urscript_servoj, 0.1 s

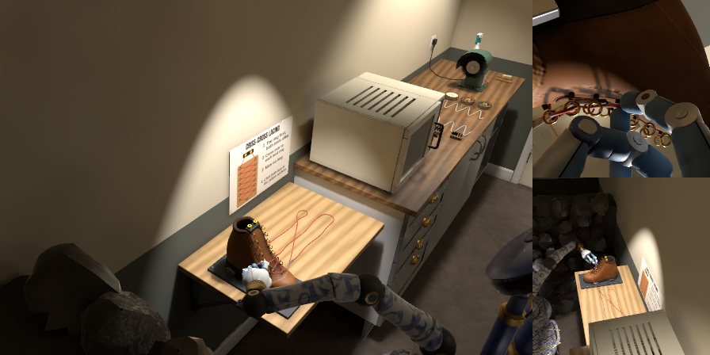R joints -23 44 20 57 -81 99 76, 654 107 931, 43 -83 -36, 55 -8 83, 14, tips 0 28 98, 8 3 146, -8 4 146. Torso joints 257. Base. Camera 121 1125 2038, 38 -75 -54, -87 -48 5
servoj([-0.4016, 0.7668, 0.3556, 0.9970, -1.4190, 1.7220, 1.3317])
rq_move(230)
set_thumb([0.000, 0.028, 0.098])
set_index([0.008, 0.003, 0.146])
set_middle([-0.008, 0.004, 0.146])
set_torso([0.257])
set_base([0.000, 0.000, 0.0000])

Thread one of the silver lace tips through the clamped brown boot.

servoj([-0.4107, 0.7747, 0.3536, 0.9744, -1.4217, 1.7296, 1.3191])
rq_move(236)
set_thumb([0.000, 0.028, 0.100])
set_index([0.005, 0.003, 0.145])
set_middle([-0.006, 0.003, 0.145])
set_base([0.000, 0.000, 0.0002])
